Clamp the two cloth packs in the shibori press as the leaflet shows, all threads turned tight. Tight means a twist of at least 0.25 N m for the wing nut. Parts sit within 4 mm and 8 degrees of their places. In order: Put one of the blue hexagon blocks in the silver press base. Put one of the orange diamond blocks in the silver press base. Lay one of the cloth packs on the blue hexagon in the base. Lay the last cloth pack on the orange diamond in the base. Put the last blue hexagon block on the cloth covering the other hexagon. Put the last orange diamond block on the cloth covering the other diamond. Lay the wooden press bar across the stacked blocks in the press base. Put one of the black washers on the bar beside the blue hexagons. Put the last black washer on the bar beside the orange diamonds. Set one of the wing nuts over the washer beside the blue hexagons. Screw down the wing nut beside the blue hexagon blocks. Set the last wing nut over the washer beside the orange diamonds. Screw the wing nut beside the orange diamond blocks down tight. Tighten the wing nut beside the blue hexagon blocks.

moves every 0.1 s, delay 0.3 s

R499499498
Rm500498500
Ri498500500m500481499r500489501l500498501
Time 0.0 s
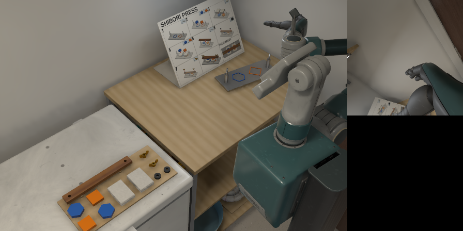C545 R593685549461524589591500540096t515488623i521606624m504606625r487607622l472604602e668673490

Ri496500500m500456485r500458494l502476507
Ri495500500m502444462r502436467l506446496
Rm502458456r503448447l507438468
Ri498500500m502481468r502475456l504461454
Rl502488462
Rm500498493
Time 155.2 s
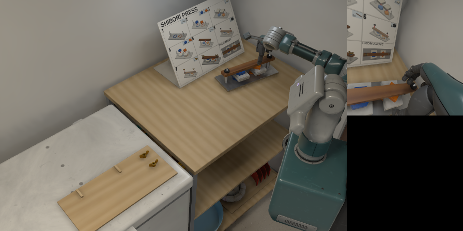C545 R590763601493598518513483598055t515511624i524580625m507581625r490540566l479539560e659724518

R451494450510490503500t500503500i500497500m500497500
R451496450509490503500t500503500
R451497450508490502500i500498500m500498500l500500499
R451500450506490501500t500507498i500496499m500496499r500500498l500500498
R451502451504490500500t500501500i500499500m500499500r499500500l501500500
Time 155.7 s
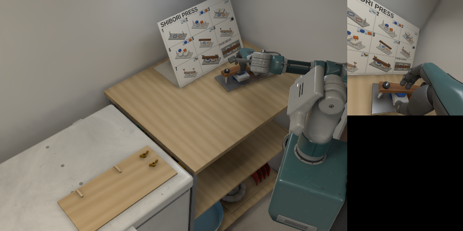C545 R564760576483592535498464593031t515523624i524569625m506569625r490540566l479539560e655723521

R451505452502490498500i500501500m500501500r500500501l500500501
R451507452500490497500t500498501r500500501
R451509452497490496500
R451511453495490495500
R452513453494490493500
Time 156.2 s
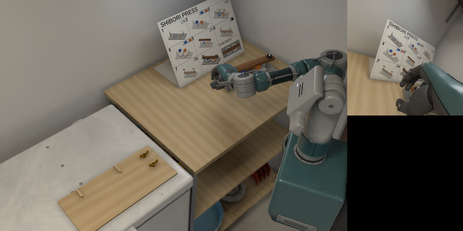C545 R538761551476589539482457588027t515525624i524567625m506568625r490540566l479539560e631719534

R452515454493490492500
R452516454492490492500
R452516454492490492500
R452516453492490492500
R452516453491490492500
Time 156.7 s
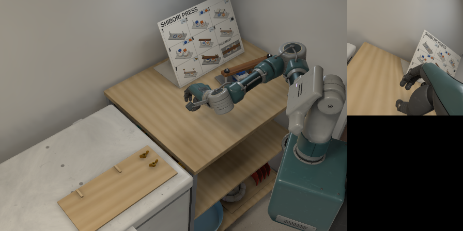C545 R513768527481595526462469587028t515525624i524568625m506568625r490540566l478539560e597719540

R452516454491490492500
R454516456492491493500
R457515459493491493500
R465512466494492495500e460481479
R474508474496494496500e470479483
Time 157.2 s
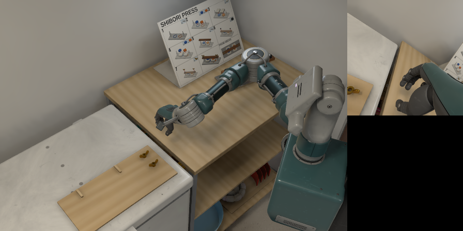C545 R488777503493599508444489582028t515525624i524568625m507568625r490540566l478539560e566723532

R487502486e485489491
R497502495e496502497
R500499500499500501500e501500501
hold
R501500499500500500500
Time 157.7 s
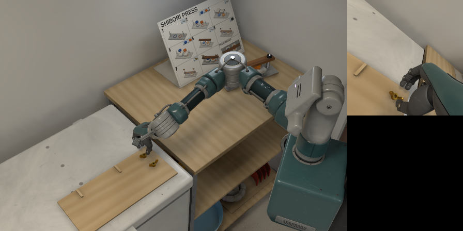C545 R474783490500600501436500576028t515525624i524568625m506568625r490540566l478539560e553718525

R501501498
R501506498
R500512498500499500500
R500515498
R501515499
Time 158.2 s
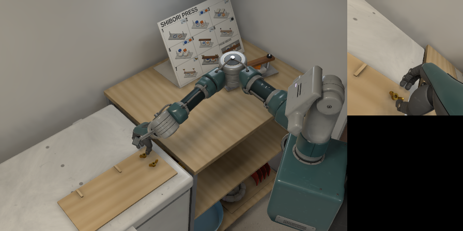C545 R474783490500600500436500576028t515525624i524568625m506568625r490540566l478539560e553719525

R501511499
R501507499
R500503499
hold
hold
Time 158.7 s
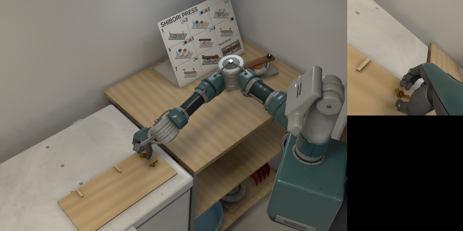C545 R474790490500600500435500576028t515525624i524568625m506568625r490540566l478539560e553722525

hold
hold
hold
R502500499
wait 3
Rt499503500i500498500m500498500
Rt500505500i500496500m500496500
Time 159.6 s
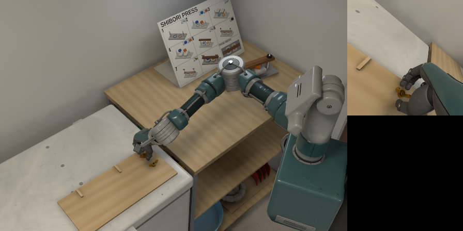C545 R475790490500600500435500576028t515526624i524568625m507568625r490540566l478539560e553722525

Rm500496500
R500500499t500505500i500496500m500496500
Rt500505500i500496500m500496500
Rt500505499i500496500m500496500
Rt500506499i500496500m500496500
Rt500505500i500496500m500495500
Ri500496500m500495500
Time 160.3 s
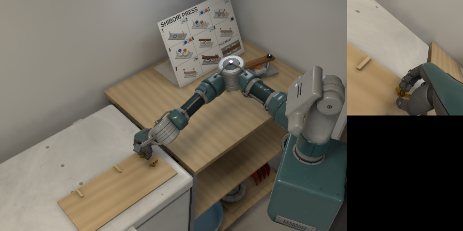C545 R475790490500600500435500576016t515531625i524562625m506562625r490540566l478539560e553722525

Rt500498500i500501500m500498500
Rt500505498i499498499m500499499l501500499
Rt501510496i499496498m499497497r500500497l501500497
Rm499497498
Rt501509498r500500497
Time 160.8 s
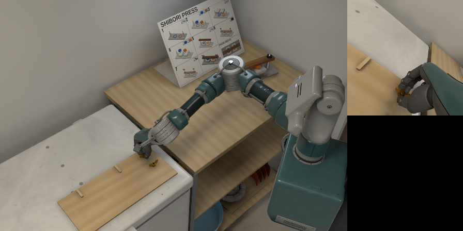C545 R475790490500600500435500576011t515533625i524560626m507558626r490540566l478539560e553722525

Ri499495499r500500497l501500497
hold
Rr500500497
R501497499t500508497i499494498r500500497l500500498
R502487500501500500500m500496499l500500498
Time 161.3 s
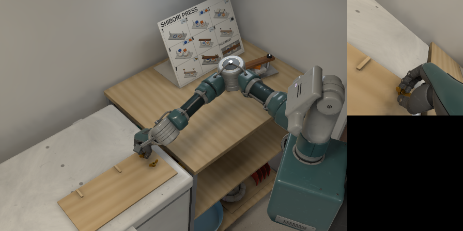C545 R475791490500600500435500576008t515536624i524560625m506558625r490540562l479539556e553722525

R505476504502500501500t501509497i499493498m500495499r500501497l500500498e506486505
R516470517505499504500t501510497l500501498e521484514
R529471531508499507500e539486523
R538474541510499510500r499501499e554490528
R541479545511498510500t502511497m500495498l500501499e560493525
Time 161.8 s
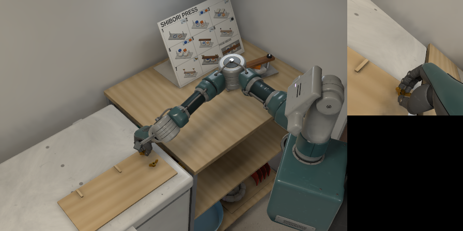C545 R476784491499600502435498576008t515536624i524559625m506558625r490540558l479539553e557718527

R542481546511498510500t502512496i498493497m500495497r500501499
R542483546511499510500r500501499l500501499
R542484547510499509500r500502499
R542486548509499507500m500496498
R542488549507499505500
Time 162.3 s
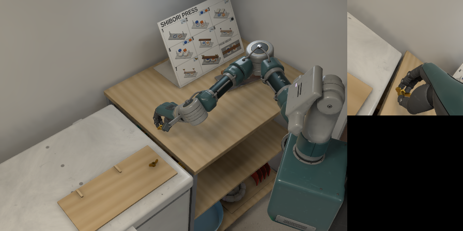C545 R495772515481596519435473571007t515535624i524558625m506557625r490542556l478541551e589716539

R542489549505499504500
R542490550502499501500
R542491550499499499500
R541492551497499497500e556508476
R541494551495498495500e545509478
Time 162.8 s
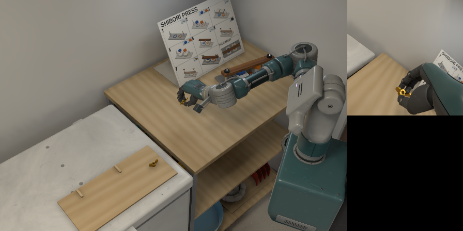C545 R516765541471591530437458566007t515536624i524559625m506557625r490543556l478542551e628719536

R541496551493498493500e531507482
R541497552491499491500e520502488
R540499552490499489500e508499495
R539500552490498489500e501497500
R537502549490498489500e494498504
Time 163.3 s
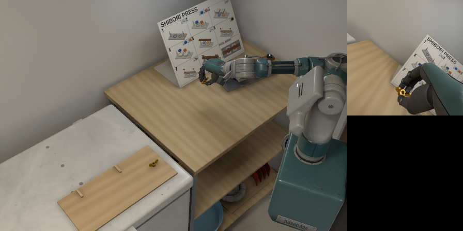C545 R538763567479595521432470567007t515536624i524559625m506557625r490543556l478542551e648722526

R534505544490498490500
R525509531493499492500
R515513518497499495500
R507509506
R502503501500500499500
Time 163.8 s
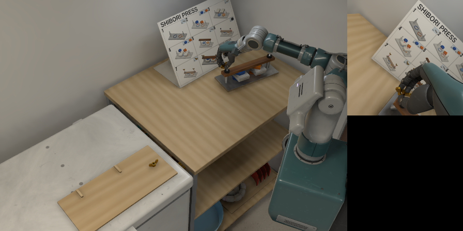C545 R558765593496600502427496569007t515536624i524559625m506557625r490543556l478542551e645721528

hold
hold
hold
hold
hold
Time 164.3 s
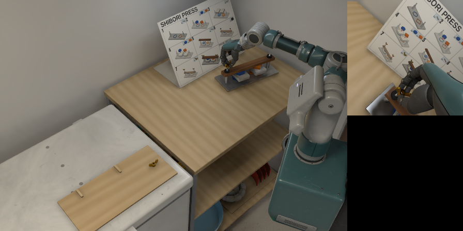C545 R561768596500600500427500568007t515536624i524559625m506557625r490543556l478542551e644720528

R500499497
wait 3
R501501498
R502503498
hold
hold
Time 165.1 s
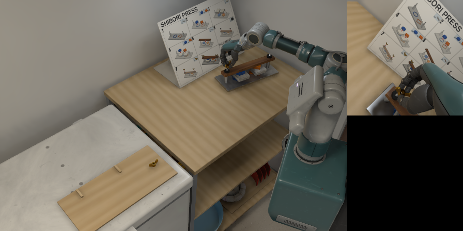C545 R561768595500600500427500568007t515536624i524559625m506557625r490543556l478542551e645720528

hold
R500500498
hold
R500501499
R500501499
R500501499
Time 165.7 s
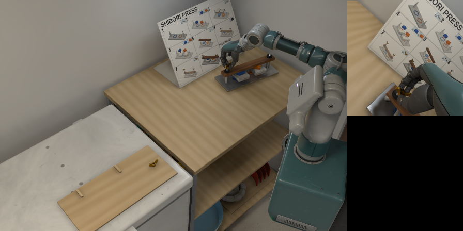C545 R561769595500600500427500568007t515536624i524559625m506557625r490543556l478542551e645720528

R500501499
hold
R500501499
hold
R501501498
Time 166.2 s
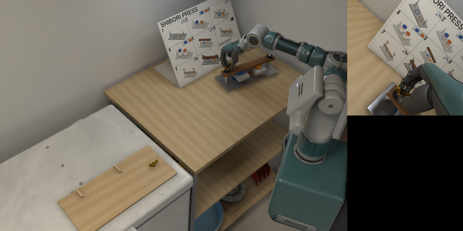C545 R561770595500600500427500568007t515536624i524559625m506557625r490543556l478542551e645720528

R501501498
R501501498
R500501498
R500501498
R501501498
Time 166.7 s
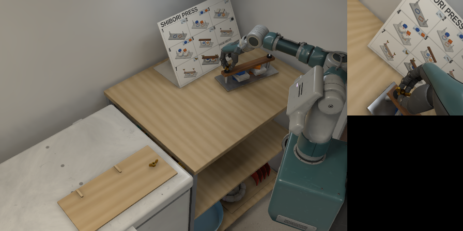C545 R561771596500600500427500568007t515536624i524559625m506558625r490543556l478542551e645720528

R501501498
R501498498
Ri498491497
hold
hold
hold
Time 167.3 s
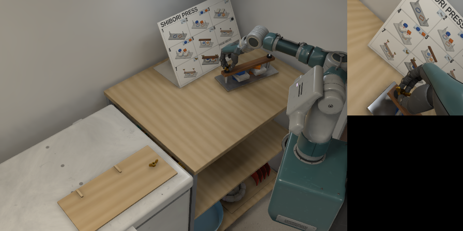C545 R561772596500600500427500568009t515535624i524560626m506559625r490543556l478542551e645720528

hold
Rt501506498i499495498m500497499
Rt500501500i500499500m500499500
Rt500499500i500501500m500501500
Rt500498500i500502500m500502500
R500499498t500498500i500502500m500502500
R500499498t500497500i500502500m500503500
Rt500494500i500505500m500506500r500499502l500499501
Ri500504500m500507500r500498506l501498505
Rm500504500r500499504l500499504
Rt500498500r500497504l501499506
R500494499502500502500r500498504
